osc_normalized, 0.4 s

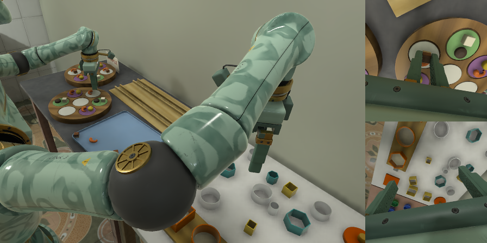R 497 -470 295, -1 0 -100, 77 64 0, 110. L 535 337 67, -1 -1 -100, -59 -81 1, 15. Base. Camera 117 -653 634, 56 58 -59, 74 -67 5

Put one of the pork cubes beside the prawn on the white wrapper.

[0.000, 0.000, 0.000, 0.000, 0.000, 0.000, -1.00, 0.003, 0.001, -0.029, -0.001, 0.002, -0.028, 0.72, 0.000, 0.000, 0.000]
